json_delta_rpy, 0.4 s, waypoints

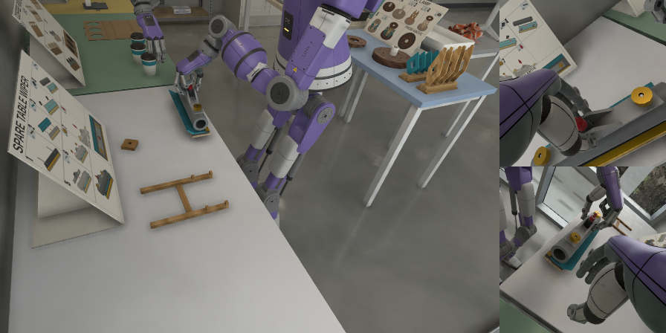R 378 -304 914, -1 0 -100, -10 99 0, 41, tips 16 19 124, 24 75 125, 6 74 125, -10 40 66. L 328 -86 889, -1 -1 -100, -100 3 1, 26, tips 15 -23 124, 25 -64 126, 5 -64 126, -10 -43 56. Base. Camera 615 851 1428, -39 -64 -66, -90 43 11

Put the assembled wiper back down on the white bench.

{"right": {"position": {"x": -1.0, "y": 0.6, "z": -0.9}, "grip": 0.43, "thumb": {"thumb_x": 0.8, "thumb_y": 0.8, "thumb_z": -0.3}, "index": {"index_x": -0.1, "index_y": 0.3, "index_z": 0.4}, "middle": {"middle_x": -0.5, "middle_y": -0.4, "middle_z": -0.5}, "ring": {"ring_x": 0.0, "ring_y": 0.3, "ring_z": -0.2}}, "left": {"position": {"x": 0.0, "y": 0.0, "z": -8.0}, "rotation": {"roll": 0.2, "pitch": -1.1, "yaw": 0.5}, "grip": 0.12, "thumb": {"thumb_x": 3.2, "thumb_y": -31.4, "thumb_z": -10.9}, "index": {"index_x": -2.9, "index_y": 16.7, "index_z": -5.6}, "middle": {"middle_x": -0.1, "middle_y": 14.4, "middle_z": -6.3}, "ring": {"ring_x": 0.0, "ring_y": 0.9, "ring_z": -0.1}}, "base": {"forward": -0.5, "left": -0.2, "turn_left": 0.0}}
